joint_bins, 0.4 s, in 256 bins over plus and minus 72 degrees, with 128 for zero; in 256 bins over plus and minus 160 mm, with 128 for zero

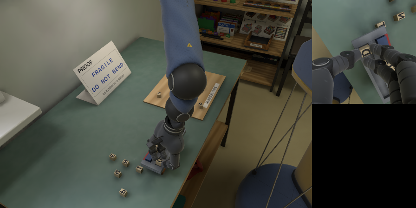R joints 104 6 -118 102 -69 -2 -111, 721 79 86, 19 -12 -98, 42 -89 19, 9, tips 0 -16 176, 15 20 179, -15 9 175. Torso joints 666. Camera 782 595 797, -7 -75 -66, -99 14 -4

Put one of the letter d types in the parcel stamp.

127 132 130 126 131 133 123 0 128 128 128 128 128 128 128 128 128 128
